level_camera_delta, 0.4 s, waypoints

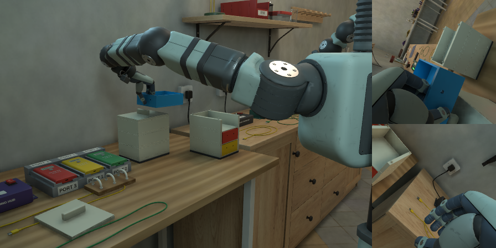R 384 171 1220, -9 99 12, -67 -15 73, 19, tips 13 23 104, 18 55 105, 3 55 105, -10 55 102. L -136 185 1153, 5 96 26, -84 18 -51, 3, tips 13 -31 104, 17 -48 105, 3 -44 105, -11 -41 102. Base. Camera 399, 0 23 97, 100 0 0

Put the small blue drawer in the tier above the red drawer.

R500501501500500500501t500499500i500500500m500500499r500500500 L500501501500500500497t497492497i500508497m500504498r501501500 B464466500
